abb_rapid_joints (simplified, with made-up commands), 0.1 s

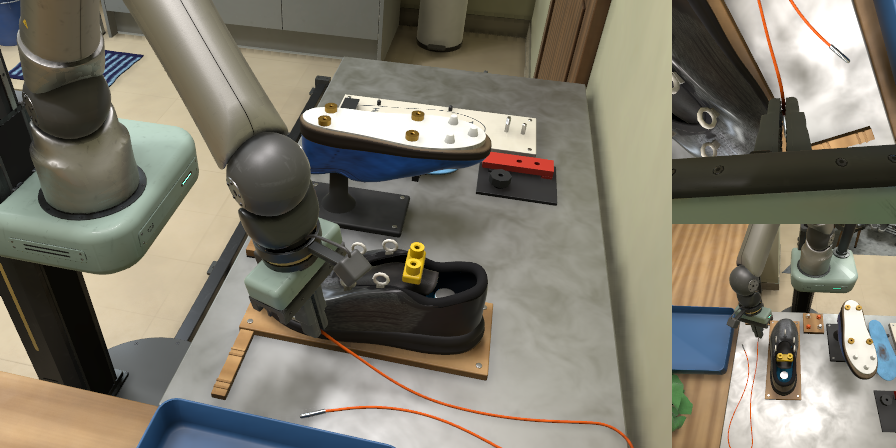R joints 36 23 3 112 13 42 -20, 466 -230 85, 16 10 -98, -36 -92 -15, 4. Torso joints 466. Camera 603 -713 649, -17 75 -64, 97 24 1
MoveAbsJ [35.8,23.1,3.5,111.7,12.8,41.6,-20.4], v10, fine, tool0;
g_MoveTo 3.6;
Set_torso [465.8];

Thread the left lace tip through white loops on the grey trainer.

MoveAbsJ [35.1,21.3,1.9,113.7,17.1,39.7,-11.9], v80, fine, tool0;
g_MoveTo 0.0;
